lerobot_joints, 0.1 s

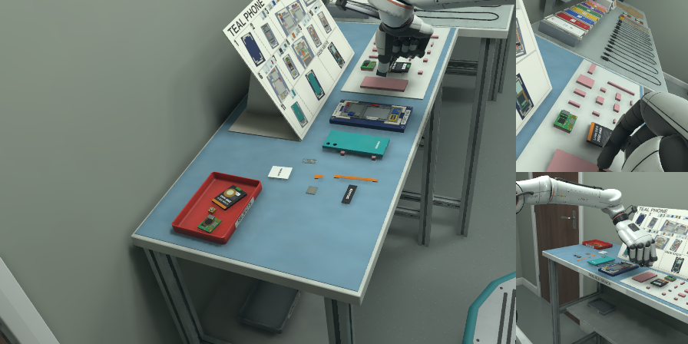R joints 3 4 94 -67 94 76, 585 -165 49, 17 -3 -98, -11 -99 1, 0, tips 24 52 155, 26 80 157, 9 63 89, -14 60 80, -31 59 72. Torso joints 281. Base. Camera 300 976 710, 41 -66 -63, -90 -41 -15
{"j1.pos": 2.7, "j2.pos": 3.9, "j3.pos": 93.7, "j4.pos": -67.2, "j5.pos": 93.9, "j6.pos": 75.7, "grip.pos": 0, "thumb_x.pos": 24.3, "thumb_y.pos": 52.5, "thumb_z.pos": 155.2, "index_x.pos": 26.1, "index_y.pos": 79.6, "index_z.pos": 157.3, "middle_x.pos": 9.3, "middle_y.pos": 63.1, "middle_z.pos": 89.0, "ring_x.pos": -14.4, "ring_y.pos": 60.2, "ring_z.pos": 79.8, "little_x.pos": -31.0, "little_y.pos": 59.1, "little_z.pos": 72.0, "t1.pos": 280.6, "forward.pos": 0.0, "left.pos": 0.0, "turn_left.pos": 0.0}

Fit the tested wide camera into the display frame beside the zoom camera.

{"j1.pos": -2.7, "j2.pos": 7.3, "j3.pos": 89.6, "j4.pos": -68.7, "j5.pos": 98.8, "j6.pos": 77.0, "grip.pos": 0, "thumb_x.pos": 25.0, "thumb_y.pos": 58.2, "thumb_z.pos": 152.1, "index_x.pos": 27.1, "index_y.pos": 75.1, "index_z.pos": 155.0, "middle_x.pos": 9.3, "middle_y.pos": 63.1, "middle_z.pos": 88.9, "ring_x.pos": -14.7, "ring_y.pos": 60.6, "ring_z.pos": 79.8, "little_x.pos": -30.2, "little_y.pos": 58.5, "little_z.pos": 72.6, "t1.pos": 280.5, "forward.pos": -0.1, "left.pos": 0.2, "turn_left.pos": 0.0}
